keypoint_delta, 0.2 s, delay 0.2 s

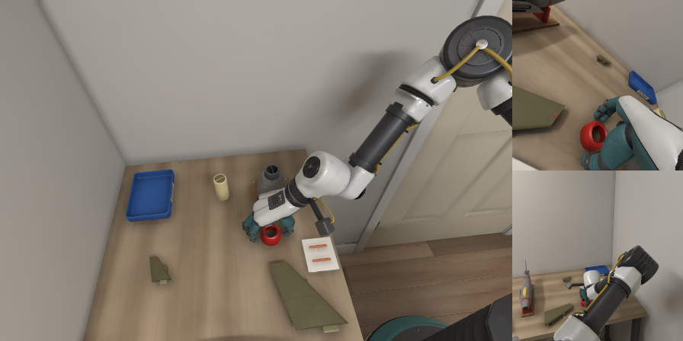R 16 634 339, 0 100 0, -100 0 -9, 63, tips 15 7 125, 24 85 125, 6 86 125, -10 41 61, -22 40 55. Base. Camera 652, -2 76 65, 100 3 0

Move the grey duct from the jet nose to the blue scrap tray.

R500491500495500500504500500t500500500m500500500r500500504l501500504 B500500500
